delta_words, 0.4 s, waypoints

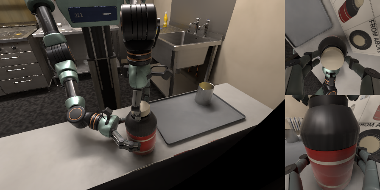R -16 402 335, 97 13 -21, -21 0 -98, 97, tips 0 -58 145, 12 55 147, -12 55 147. L -9 281 335, 0 100 0, -19 0 -98, 65, tips 0 41 146, 12 -40 146, -12 -41 146. Base. Camera 462, -1 58 82, 100 1 0

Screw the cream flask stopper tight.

R down 1 tipaway 0 close 15t500535498i500472499m500470499 L right 0 tipaway 0 close 21t500488500i500512500m500512500 B500500500
